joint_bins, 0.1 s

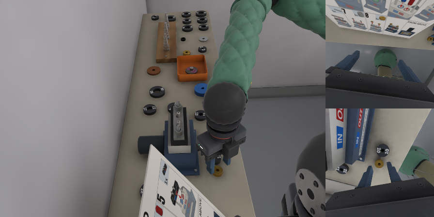R joints 109 35 -101 117 -77 83 -49, 642 -38 38, 0 0 -100, -78 -63 1, 41. L joints 120 60 -89 125 -62 103 -112, 553 264 233, 0 0 -100, 0 -100 0, 110. Torso joints 467. Camera 666 402 633, 18 -72 -67, -98 -17 -8

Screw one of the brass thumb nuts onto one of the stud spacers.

127 128 129 128 128 128 128 94 128 128 128 128 128 128 128 255 128
